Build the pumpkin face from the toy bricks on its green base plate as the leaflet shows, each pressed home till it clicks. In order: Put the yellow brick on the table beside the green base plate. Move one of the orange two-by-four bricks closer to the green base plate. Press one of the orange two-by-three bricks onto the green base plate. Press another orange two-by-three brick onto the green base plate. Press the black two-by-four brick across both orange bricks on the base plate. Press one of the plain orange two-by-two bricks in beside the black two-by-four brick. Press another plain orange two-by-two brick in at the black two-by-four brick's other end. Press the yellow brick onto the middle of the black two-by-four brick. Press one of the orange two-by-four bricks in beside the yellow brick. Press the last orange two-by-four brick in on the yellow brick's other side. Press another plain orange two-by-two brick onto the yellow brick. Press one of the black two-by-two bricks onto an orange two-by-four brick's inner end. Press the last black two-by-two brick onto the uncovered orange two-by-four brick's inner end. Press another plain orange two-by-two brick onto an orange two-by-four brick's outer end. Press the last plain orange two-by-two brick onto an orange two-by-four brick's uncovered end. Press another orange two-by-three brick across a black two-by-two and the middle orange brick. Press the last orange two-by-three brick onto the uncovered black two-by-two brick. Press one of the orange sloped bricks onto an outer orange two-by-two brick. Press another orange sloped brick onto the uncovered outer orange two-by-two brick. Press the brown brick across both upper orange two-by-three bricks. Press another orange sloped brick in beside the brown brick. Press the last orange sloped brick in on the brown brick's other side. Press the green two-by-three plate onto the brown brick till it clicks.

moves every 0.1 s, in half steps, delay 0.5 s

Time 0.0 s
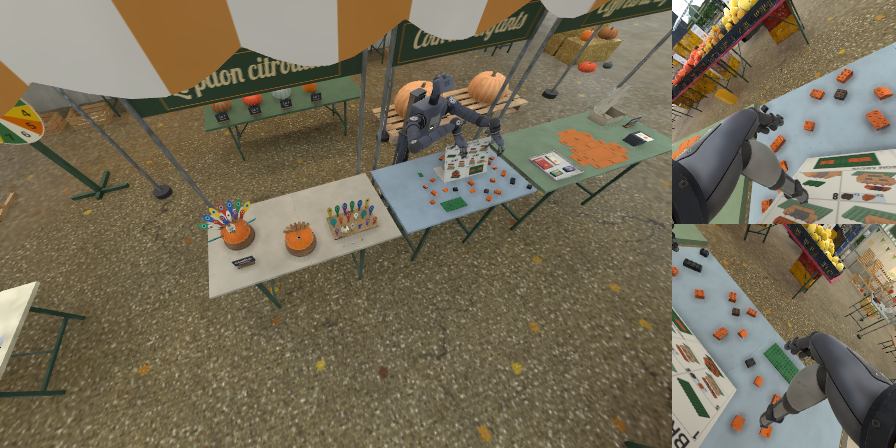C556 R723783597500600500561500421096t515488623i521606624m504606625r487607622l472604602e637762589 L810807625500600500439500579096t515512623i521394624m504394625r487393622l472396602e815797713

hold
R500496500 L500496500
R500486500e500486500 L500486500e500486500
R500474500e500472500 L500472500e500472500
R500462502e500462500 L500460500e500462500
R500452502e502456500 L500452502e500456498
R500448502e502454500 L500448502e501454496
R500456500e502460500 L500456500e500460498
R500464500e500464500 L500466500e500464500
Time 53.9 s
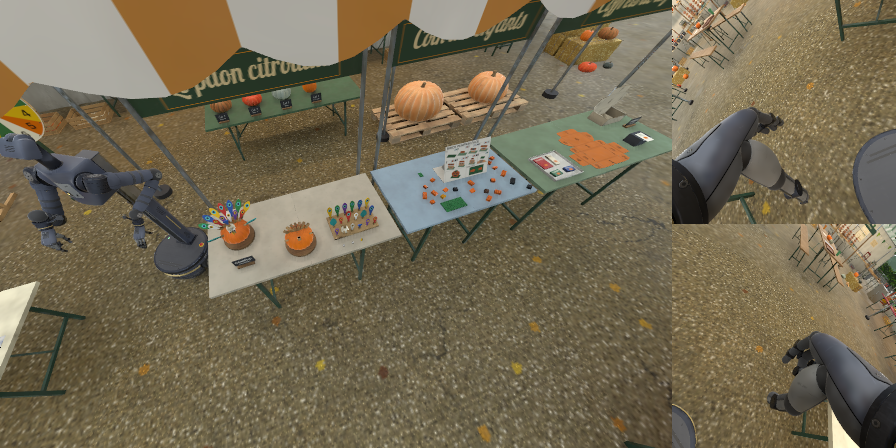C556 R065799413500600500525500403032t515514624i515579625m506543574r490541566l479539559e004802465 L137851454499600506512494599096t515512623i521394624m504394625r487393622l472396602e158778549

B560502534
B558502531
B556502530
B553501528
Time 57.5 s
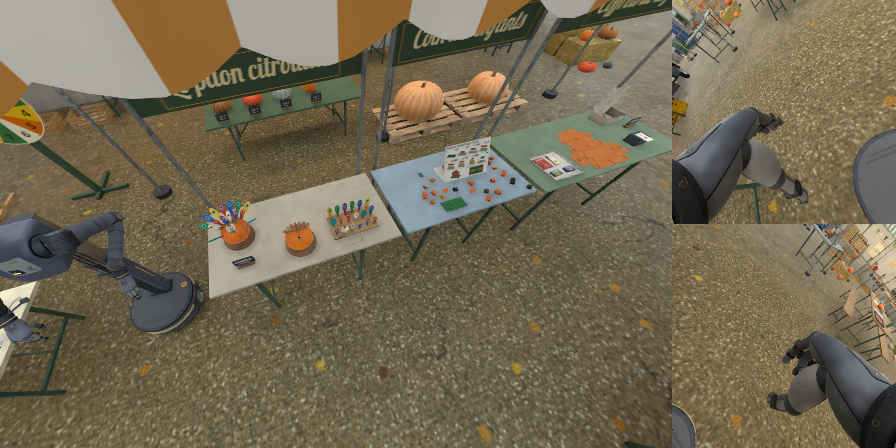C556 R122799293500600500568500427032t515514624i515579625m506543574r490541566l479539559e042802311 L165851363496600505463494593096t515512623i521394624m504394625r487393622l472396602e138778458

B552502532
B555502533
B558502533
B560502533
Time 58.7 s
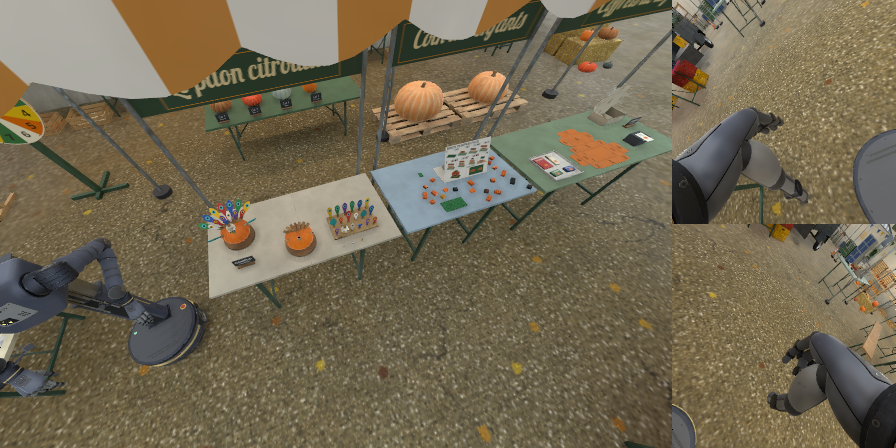C556 R179799241500600500586500449032t515514624i515579625m506543574r490541566l479539559e099802234 L200851321495600504438494578096t515512623i521394624m504394625r487393622l472396602e148778403

B575503543
B576503544
B577503544
B577504545
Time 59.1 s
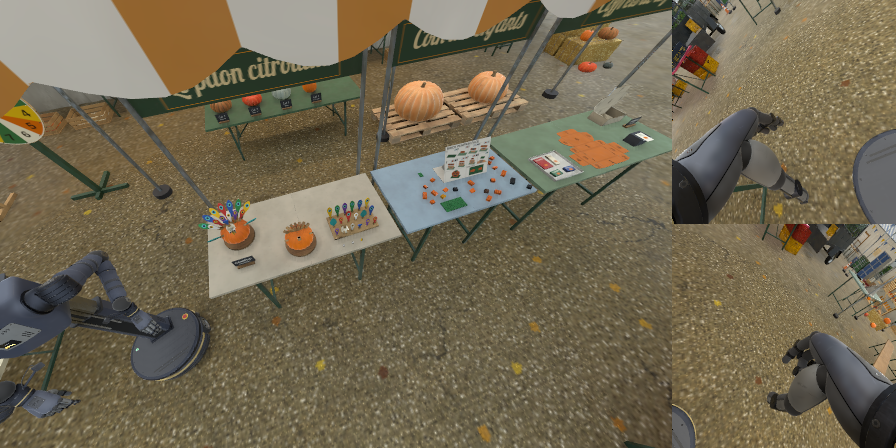C556 R208799225500600500592500461032t515514624i515579625m506543574r490541566l479539559e129802208 L219851307495600503429494570096t515512623i521394624m504394625r487393622l472396602e156778382

B578504545
B578504544
R501500502 B578503543
B578504545
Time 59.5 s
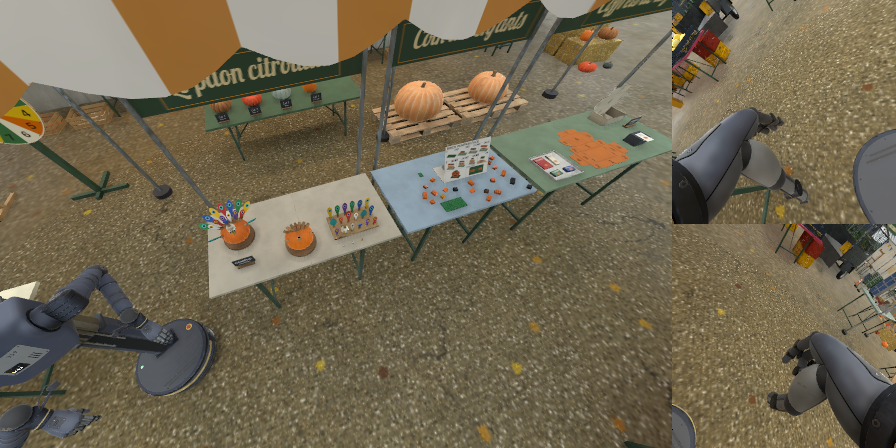C556 R236799213500600500596500471032t515514624i515579625m506543574r490541566l479539559e155802190 L237851296494600503421494561096t515512623i521394624m504394625r487393622l472396602e165778365

R500500502 L500500502 B579504545
B578504544
B577503542
B577503543
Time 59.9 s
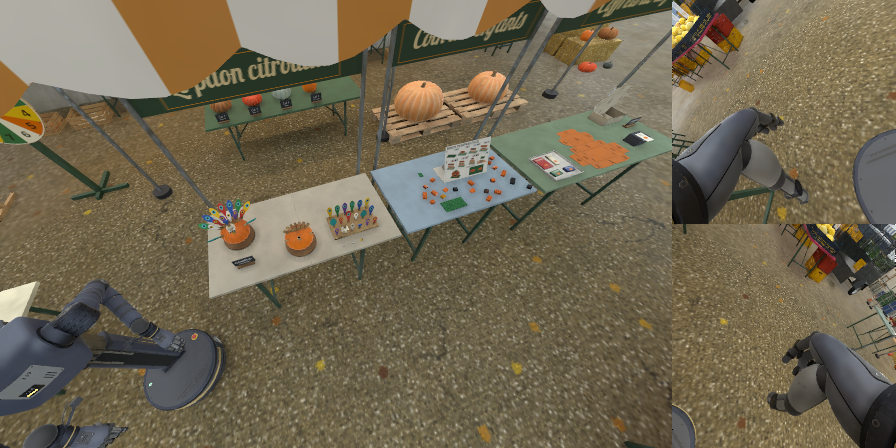C556 R271799204500600500599500485032t515514624i515579625m506543574r490541566l479539559e194802170 L261851286494600502414494550096t515512623i521394624m504394625r487393622l472396602e180778345

B576503543
B575503543
B574503541
B573503541
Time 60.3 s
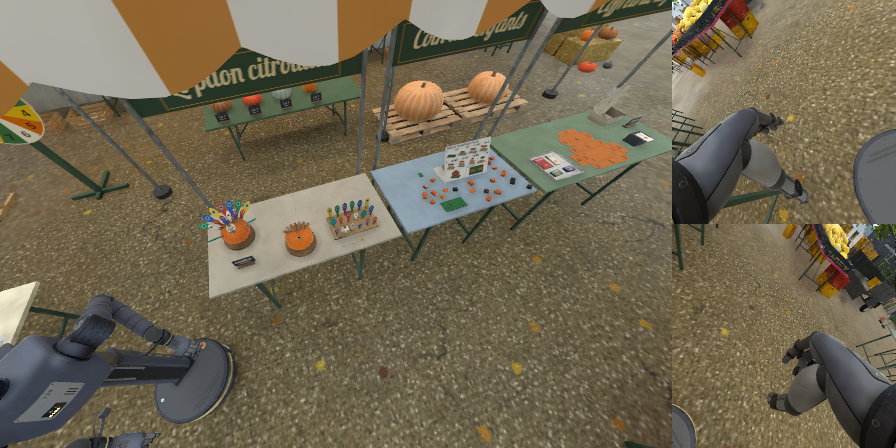C556 R311800199500600500600500500032t515514624i515579625m506543574r490541566l479539559e245802152 L289851278494600501407494536096t515512623i521394624m504394625r487393622l472396602e202778322

B571503540
B570503539
B568502537
B566502536
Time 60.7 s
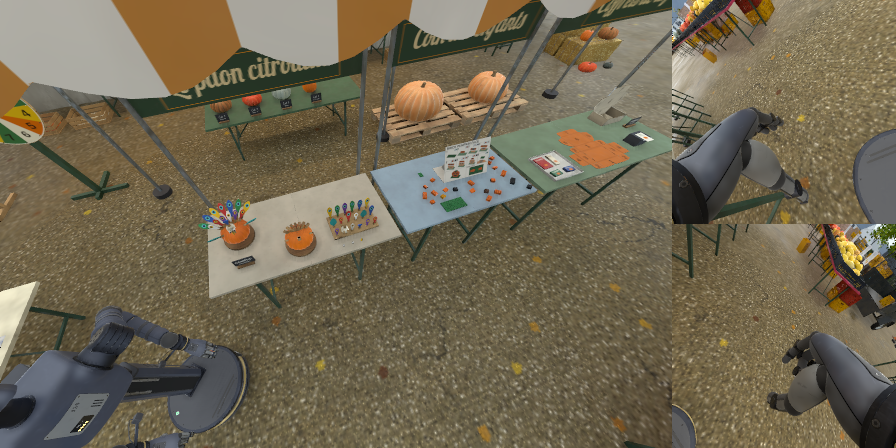C556 R346800199500600500599500513032t515514624i515579625m506543574r490541566l479539559e287802144 L313851275494600500403494524096t515512623i521394624m504394625r487393622l472396602e221778307

B564502536
B563502536
B561502534
B558502533
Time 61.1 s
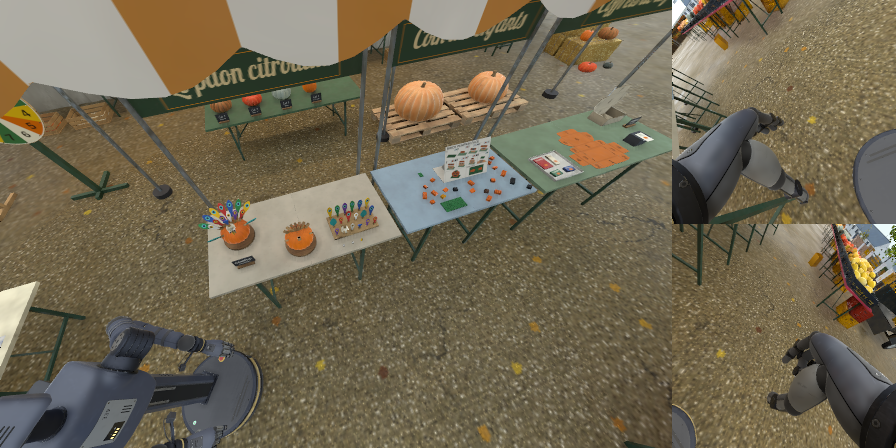C556 R378800204500600500597500525032t515514624i515579625m506543574r490541566l479539559e326802142 L336851275494600499401494512096t515512623i521394624m504394625r487393622l472396602e241778296

B555502531
B553502529
B550501528
B548501526
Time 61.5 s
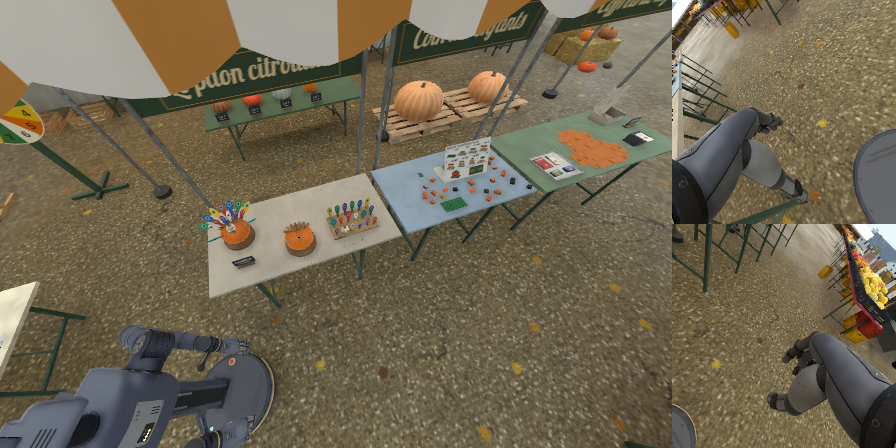C556 R406800211499600500593500536032t515514624i515579625m506543574r490541566l479539559e361802144 L357851277494600498400494501096t515512623i521394624m504394625r487393622l472396602e260778287

B545501525
B542501524
B539501521
B536501519
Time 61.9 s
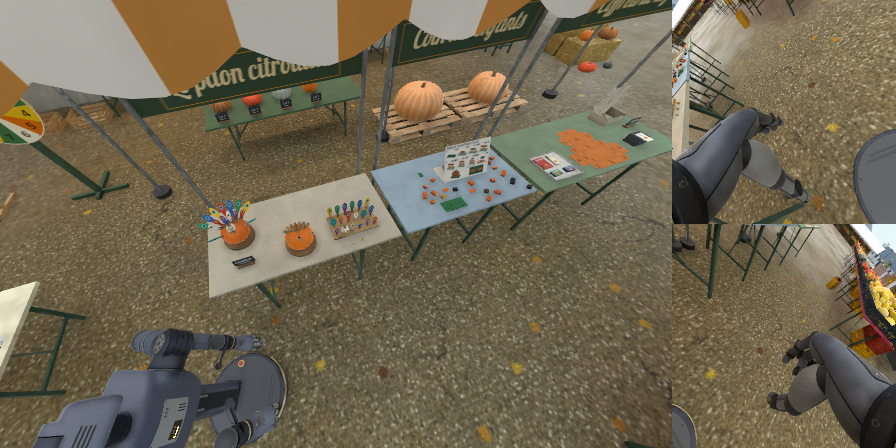C556 R427799219499600500590500544032t515514624i515579625m506543574r490541566l479539559e384802148 L372851281494600498401494492096t515512623i521394624m504394625r487393622l472396602e273778283

B533501518
R499500498 L500500498 B529501516
B526500513
B523500511
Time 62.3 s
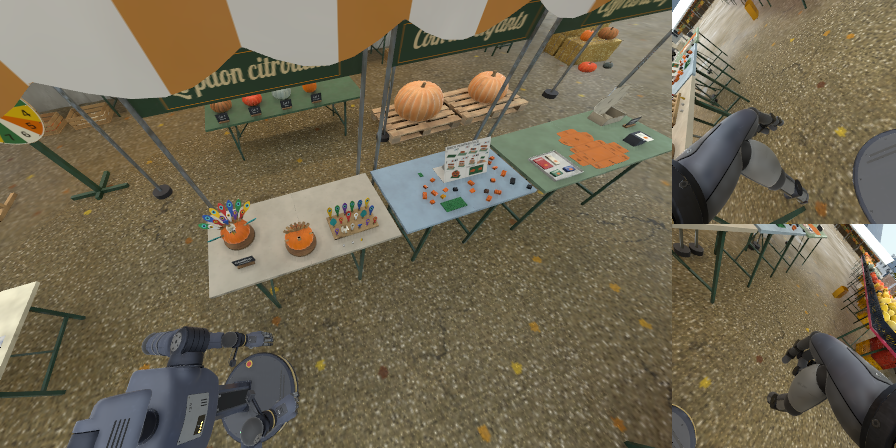C556 R447800229499600500586500551032t515514624i515579625m506543574r490541566l479539559e414802155 L388851286494600497402494484096t515512623i521394624m504394625r487393622l472396602e290778279

R498498500 B520500511
B516500510
B512500508
B509500506
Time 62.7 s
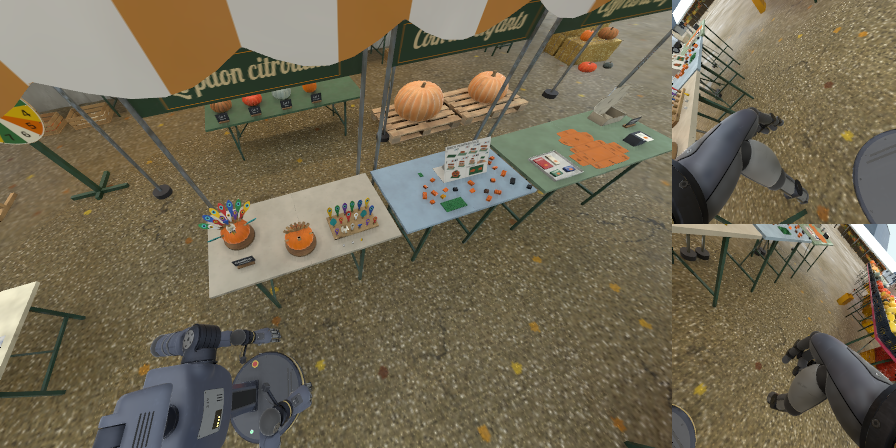C556 R459800235499600500583501555032t515514624i515579625m506543574r490541566l479539559e430802160 L397851289494600497402494479096t515512623i521394624m504394625r487393622l472396602e300778277

B506500505
hold
B504500502
B510500502
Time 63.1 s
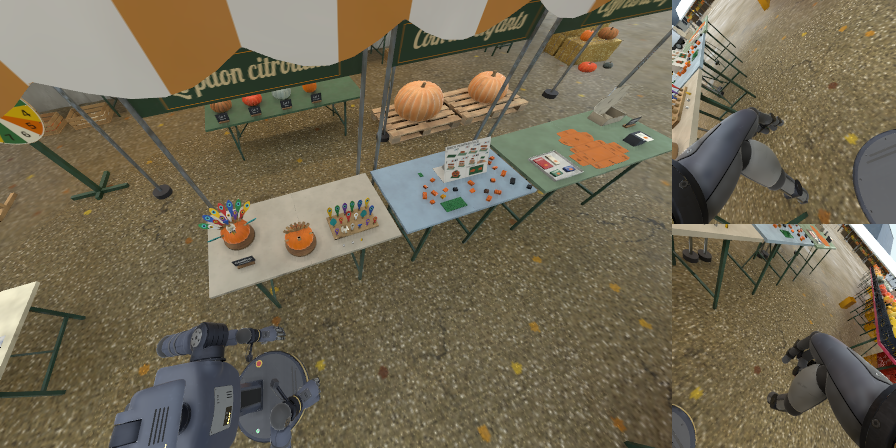C556 R466800239499600500582501557032t515514624i515579625m506543574r490541566l479539559e439802163 L402851291494600497403494476096t515512623i521394624m504394625r487393622l472396602e306778277

B518500502
B525500500
B533500499
B540500499
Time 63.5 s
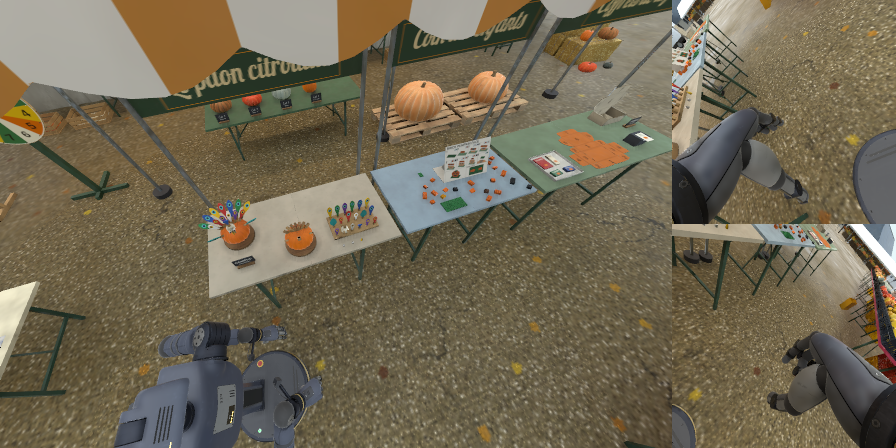C556 R468800240499600500581500558032t515514624i515579625m506543574r490541566l479539559e441802164 L403851292494600497403494476096t515512623i521394624m504394625r487393622l472396602e307778277

B546500500
B551500500
B557500501
B562500502
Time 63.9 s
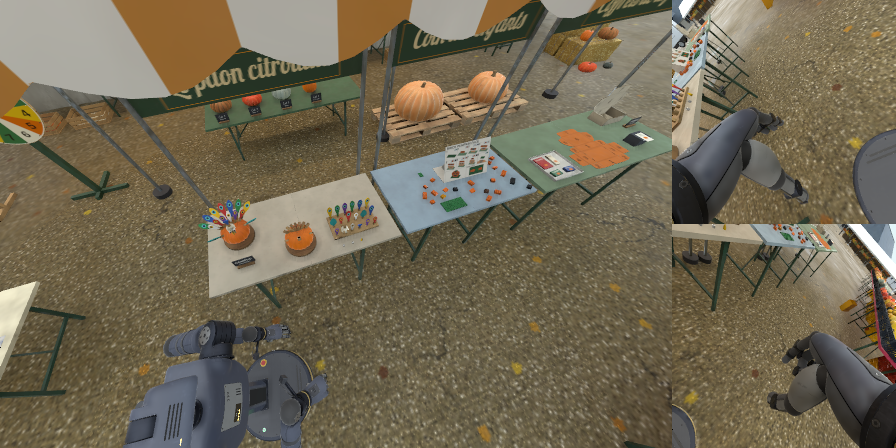C556 R475799242500600500581500559032t515514624i515579625m506543574r490541566l479539559e448802165 L411851293495600497403494475096t515512623i521394624m504394625r487393622l472396602e313778278

B566500503
B568500503
B571500503
B573500503
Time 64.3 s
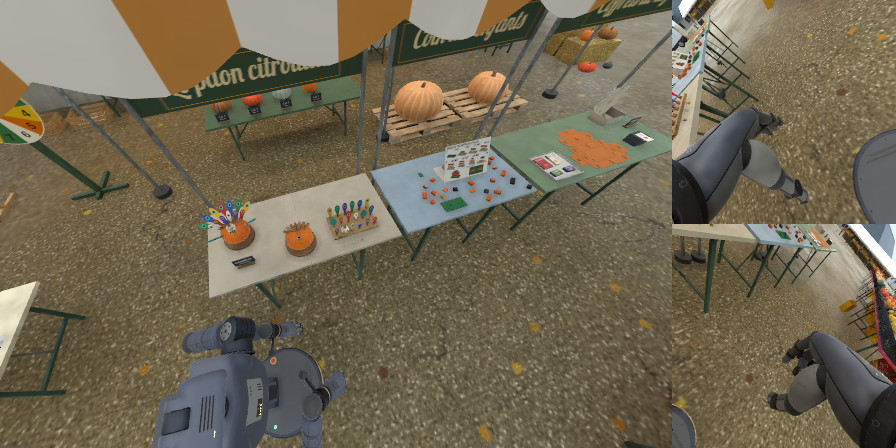C556 R498799247500600500581500559032t515514624i515579625m506543574r490541566l479539559e473802170 L434851298495600497403494475096t515512623i521394624m504394625r487393622l472396602e338778282

B574500503
B573500503
B573500503
B571500503
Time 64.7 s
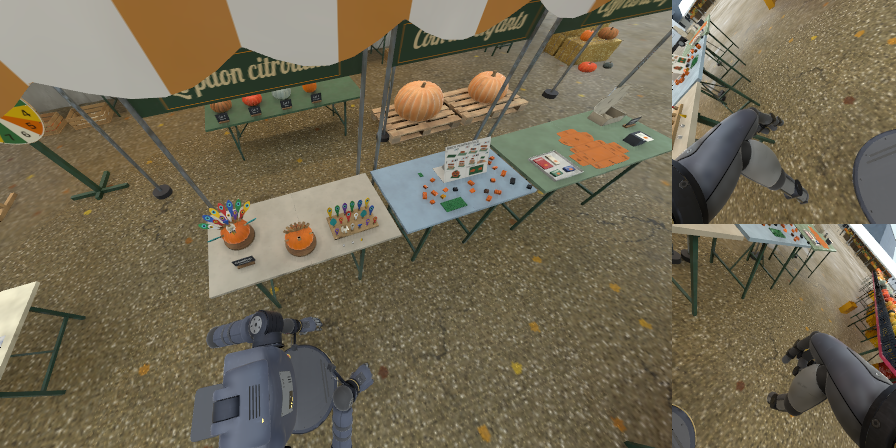C556 R527799253500600500580500559032t515514624i515579625m506543574r490541566l479539559e501802176 L462851304494600497404494474096t515512623i521394624m504394625r487393622l472396602e366778287

B569500503
B566500503
B562500503
B558500503
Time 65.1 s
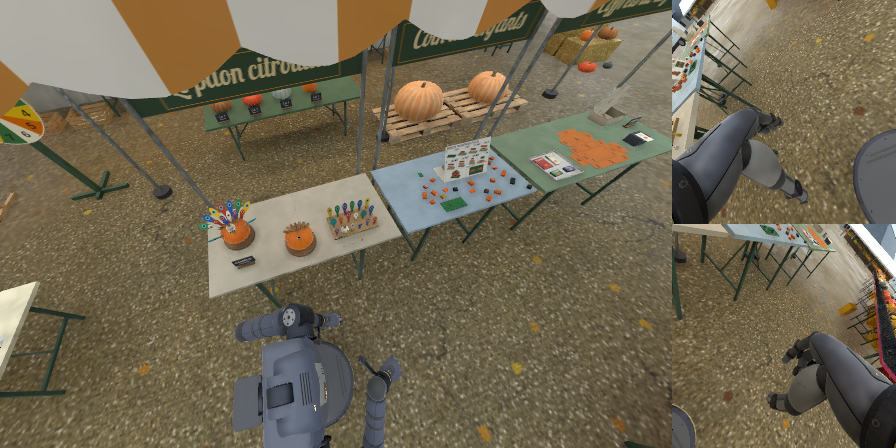C556 R557800260499600500580500560032t515514624i515579625m506543574r490541566l479539559e532802183 L492851310494600497404494473096t515512623i521394624m504394625r487393622l472396602e396778293

B553500503
B547500502
B540500502
B533500501
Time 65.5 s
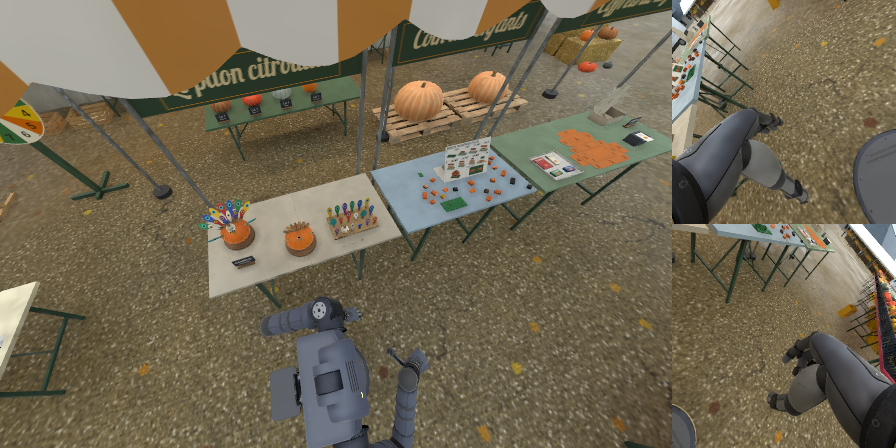C556 R582800266499600500580500561032t515514624i515579625m506543574r490541566l479539559e554802188 L516851316494600497404494473096t515512623i521394624m504394625r487393622l472396602e417778297

B526500501
B519500501
B512500501
hold
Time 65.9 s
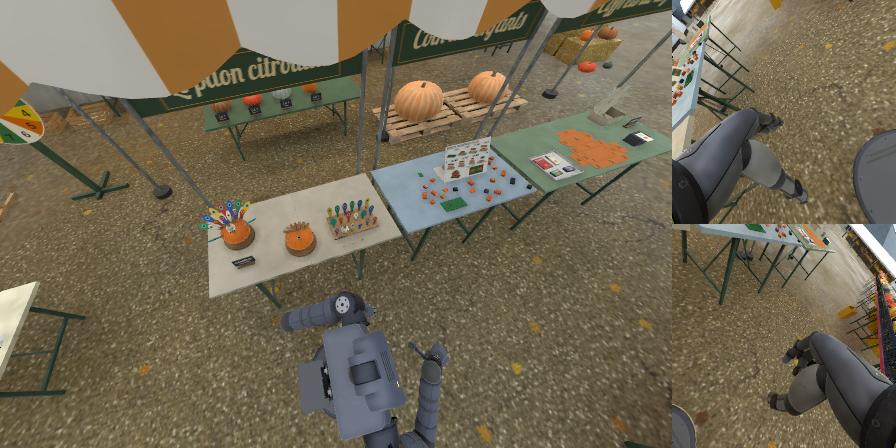C556 R605800272499600500579501561032t515514624i515579625m506543574r490541566l479539559e581802195 L539851321494600497404493472096t515512623i521394624m504394625r487393622l472396602e443778302

hold
hold
hold
hold
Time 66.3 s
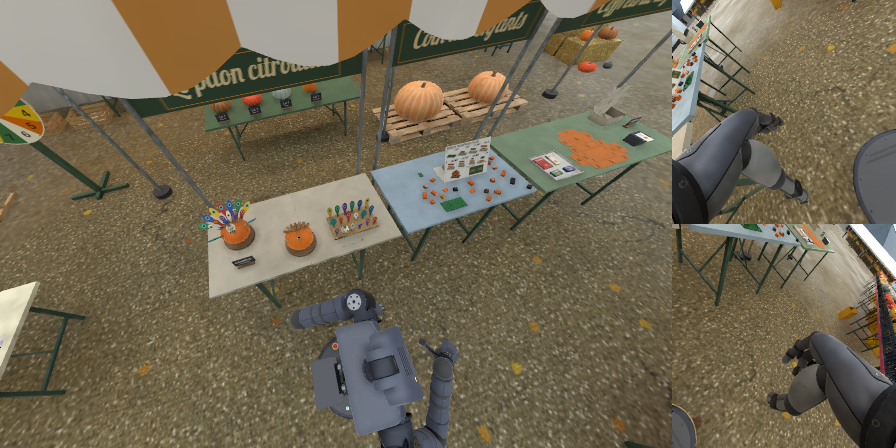C556 R613800274499600500579501561032t515514624i515579625m506543574r490541566l479539559e589802196 L547851323494600497404494472096t515512623i521394624m504394625r487393622l472396602e450778304

hold
B501500500
B503500500
B507500500
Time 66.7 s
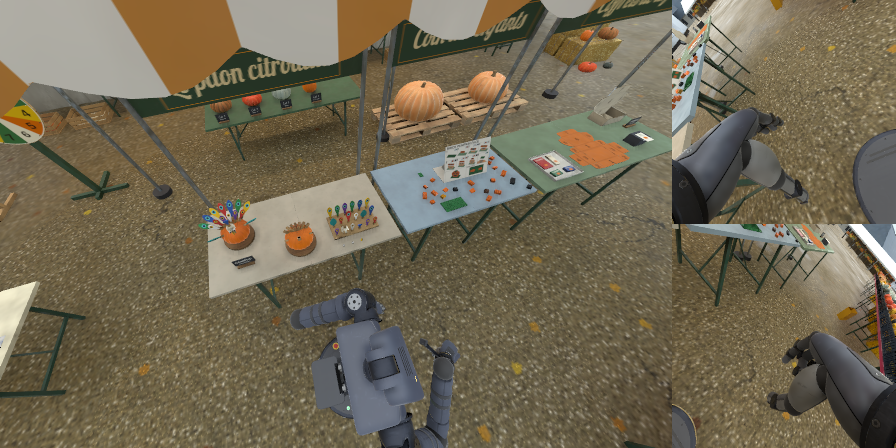C556 R613799274500600500579500561032t515514624i515579625m506543574r490541566l479539559e590802197 L547851323495600497404494472096t515512623i521394624m504394625r487393622l472396602e451778304

B511500500
B515500501
B518500501
B521500501
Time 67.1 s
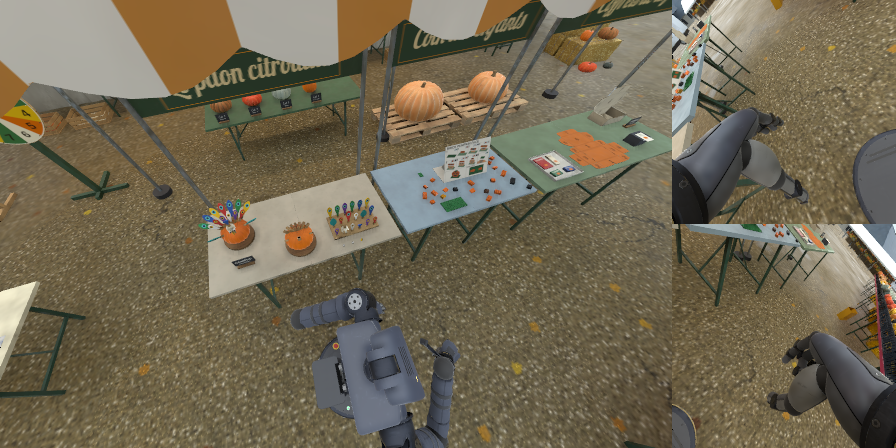C556 R613799274500600500579500561032t515514624i515579625m506543574r490541566l479539559e590802197 L547851323495600497404494472096t515512623i521394624m504394625r487393622l472396602e452778304

B525500501
B529500501
B532500501
B535500501
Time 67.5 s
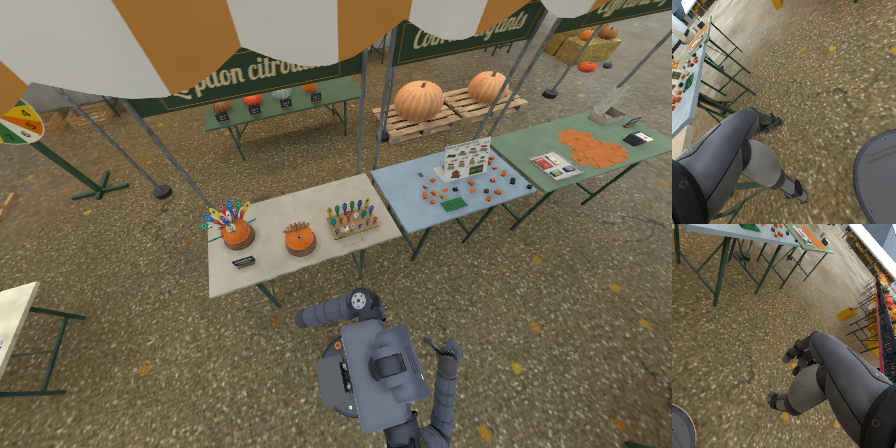C556 R619799276500600500579500562032t515514624i515579625m506543574r490541566l479539559e596802198 L553851324495600497404494471096t515512623i521394624m504394625r487393622l472396602e457778305

B538500502
B541500502
B544500503
B547500503
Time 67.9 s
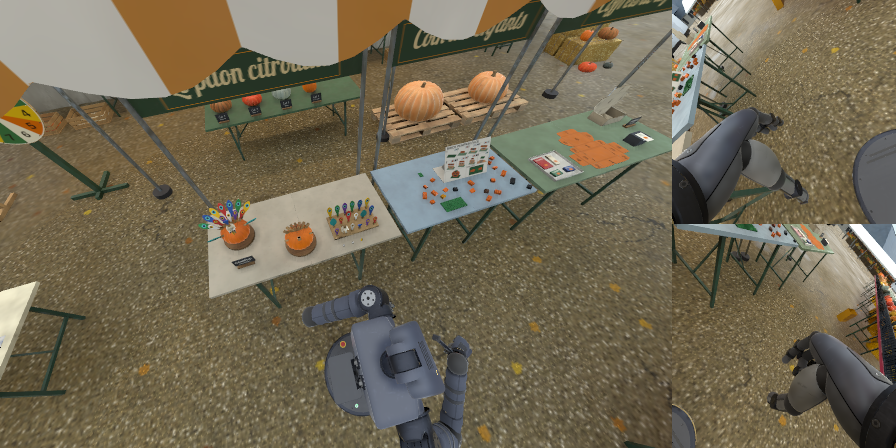C556 R630799279500600500579500562032t515514624i515579625m506543574r490541566l479539559e608802201 L564851327495600497405494471096t515512623i521394624m504394625r487393622l472396602e469778308

B550500503
B553500503
B556500503
B558500503
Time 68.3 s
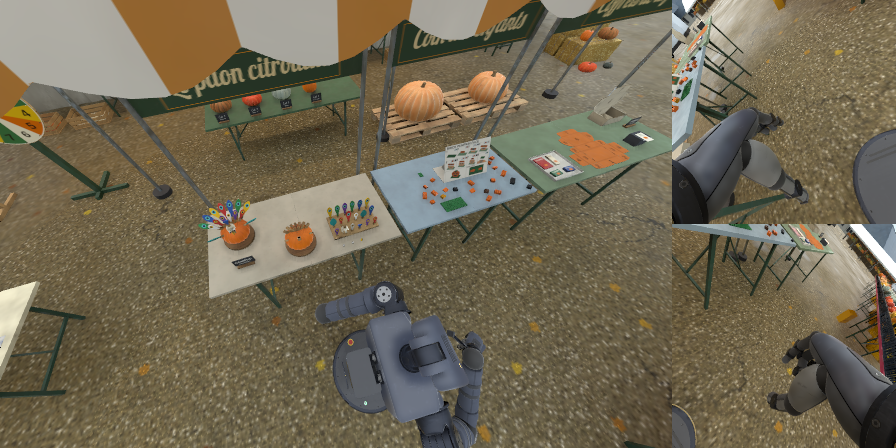C556 R647799283500600500578500562032t515514624i515579625m506543574r490541566l479539559e625802206 L580851331495600497405494470096t515512623i521394624m504394625r487393622l472396602e485778311

B560500503
B563500504
B565500504
B567500504
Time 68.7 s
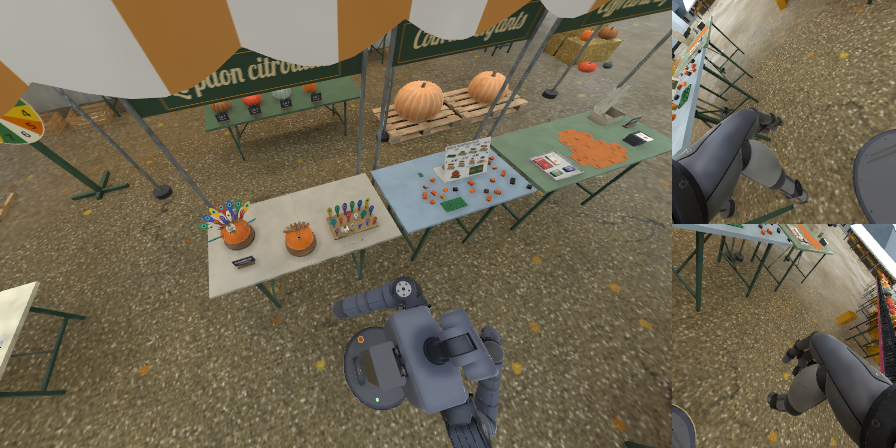C556 R669799289500600500578500563032t515514624i515579625m506543574r490541566l479539559e647802211 L602851337495600497405494470096t515512623i521394624m504394625r487393622l472396602e506778316

B568500504
B570500504
B572500504
B574500504
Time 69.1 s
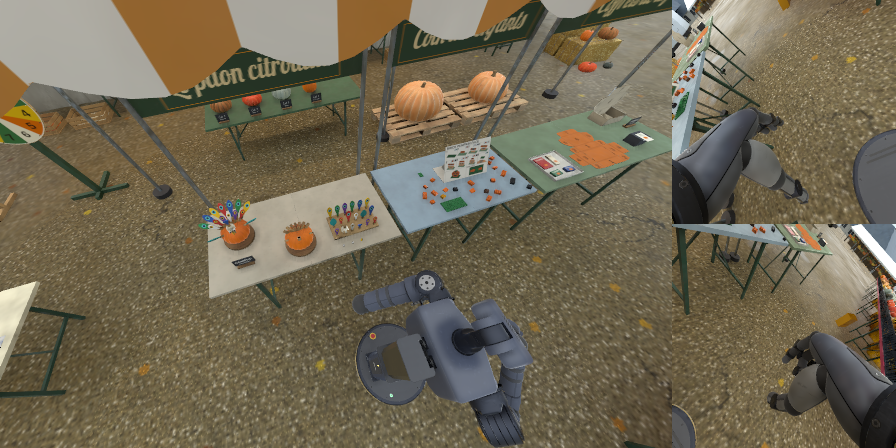C556 R691799295500600500577500564032t515514624i515579625m506543574r490541566l479539559e666802217 L623851343495600497405494469096t515512623i521394624m504394625r487393622l472396602e525778320

B574500504
B575500504
B576501504
B577501505
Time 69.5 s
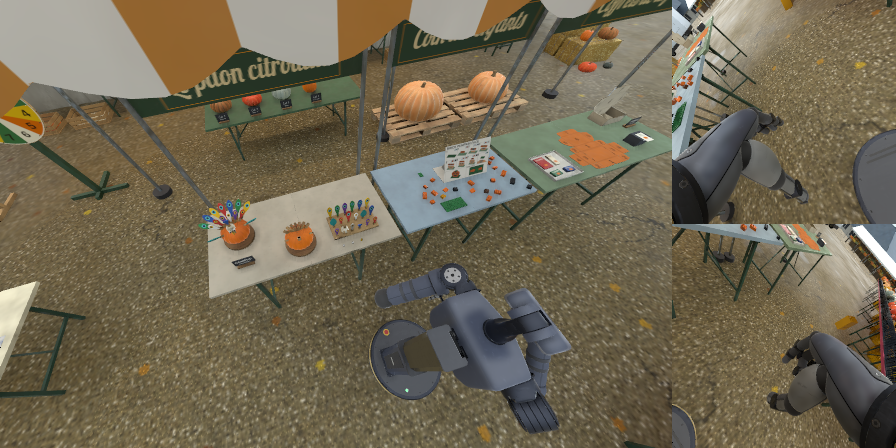C556 R723799305500600500576500565032t515514624i515579625m506543574r490541566l479539559e702802227 L655851351495600496406494468096t515512623i521394624m504394625r487393622l472396602e560778329

B578500503
B579500502
B579500504
B578501505
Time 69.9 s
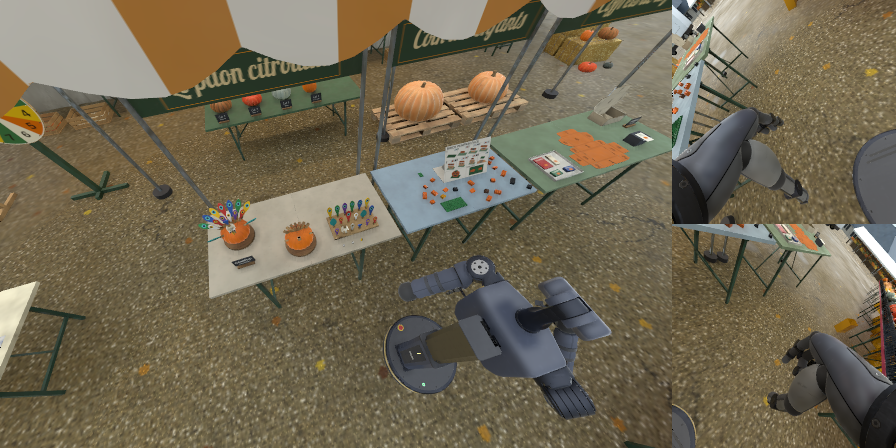C556 R753799315500600500576500566032t515514624i515579625m506543574r490541566l479539559e734802236 L685851360495600496406494467096t515512623i521394624m504394625r487393622l472396602e590778336

B578501504
B578500503
B578500502
B577500504
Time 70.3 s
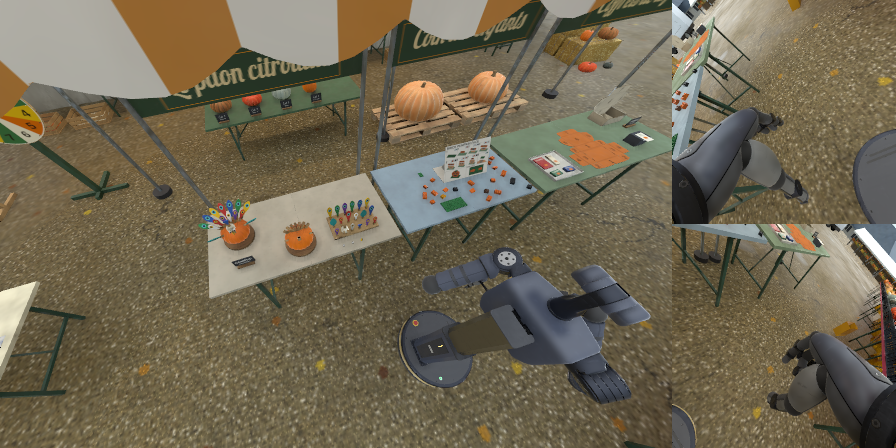C556 R785799325499600500575500566032t515514624i515579625m506543574r490541566l479539559e767802246 L716851370495600496406494466096t515512623i521394624m504394625r487393622l472396602e622778345

B576501505
B575500504
B574500503
B573500503
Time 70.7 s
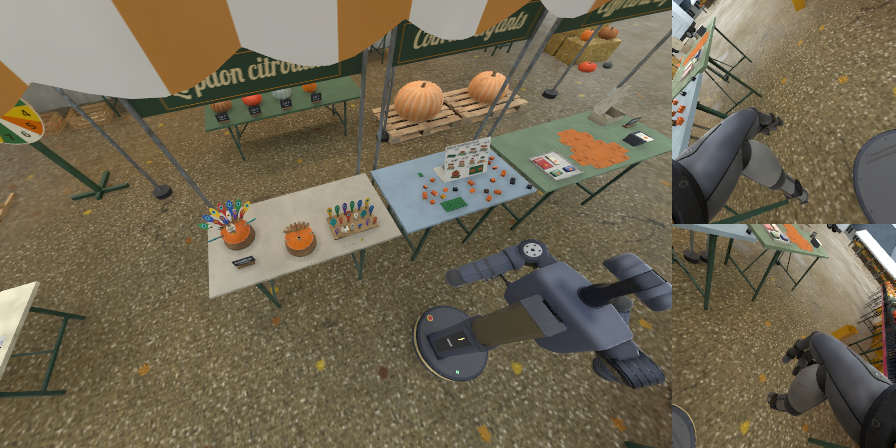C556 R817799336500600500574500567032t515514624i515579625m506543574r490541566l479539559e799802257 L747851380495600496407494465096t515512623i521394624m504394625r487393622l472396602e653778354

B572501505
B570500504
B568500503
B566500503
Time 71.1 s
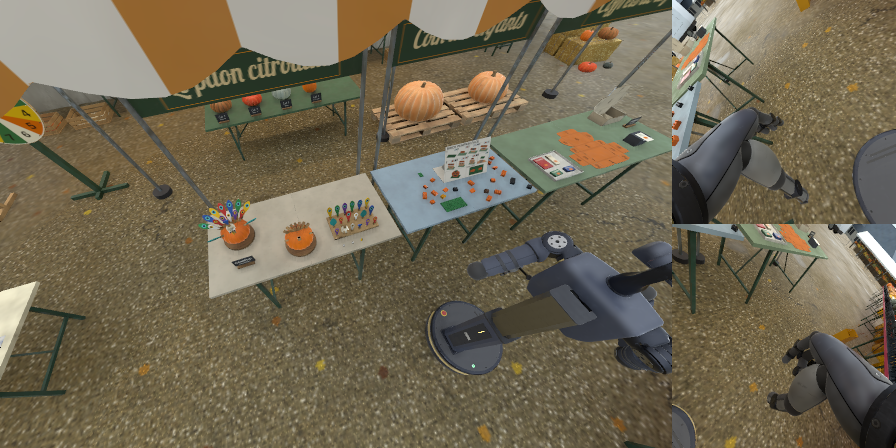C556 R843799345499600500573500568032t515514624i515579625m506543574r490541566l479539559e823802265 L773851388495600496407494464096t515512623i521394624m504394625r487393622l472396602e676778360

B565500504
B562500503
B560500503
B558500504
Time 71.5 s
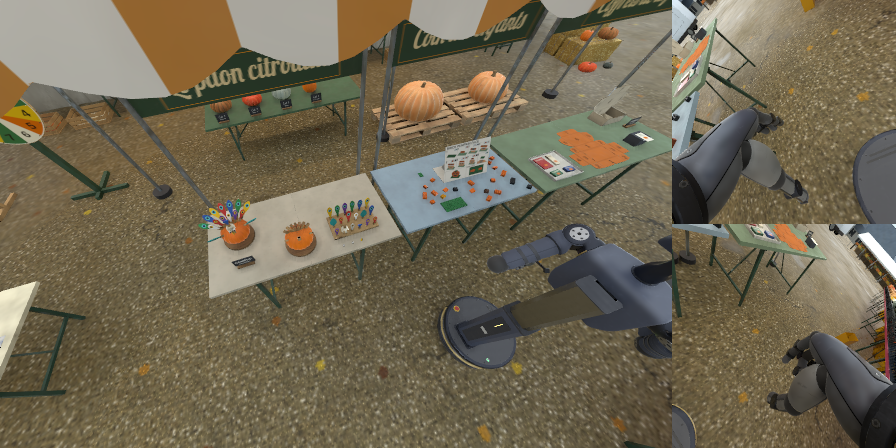C556 R875800357499600500573500569032t515514624i515579625m506543574r490541566l479539559e859802277 L805851399495600496408494463096t515512623i521394624m504394625r487393622l472396602e711778371

B555500503
B552500503
B550500503
B547500503
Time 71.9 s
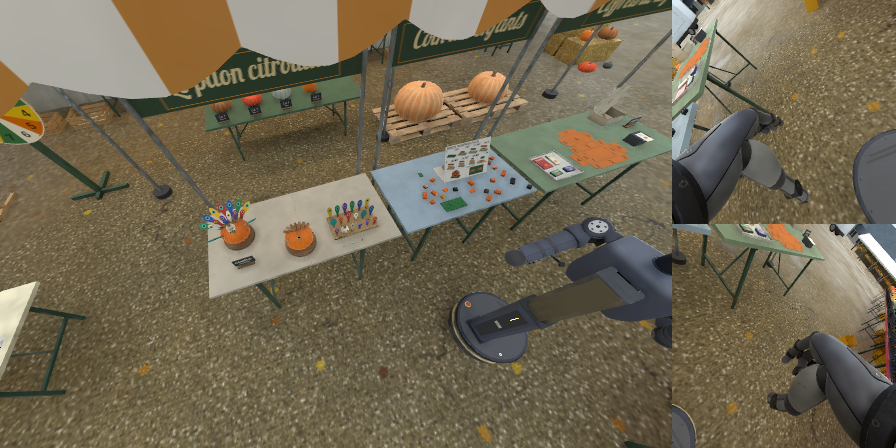C556 R898800365499600500572500569032t515514624i515579625m506543574r490541566l479539559e879802284 L827851407495600496408494462096t515512623i521394624m504394625r487393622l472396602e730778377

B544500502
B541500502
B538500502
B534500502
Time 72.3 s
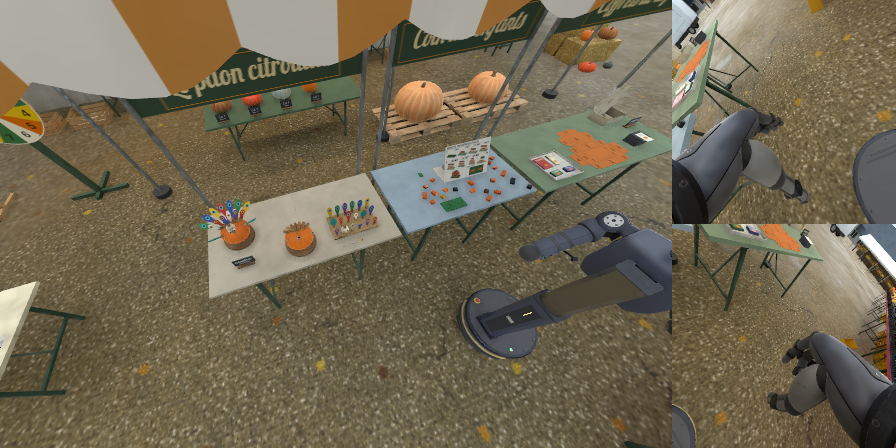C556 R922799374499600500571500570032t515514624i515579625m506543574r490541566l479539559e907802295 L850851415495600496408494461096t515512623i521394624m504394625r487393622l472396602e757778386

B531500502
B528500502
B524500501
B521500501
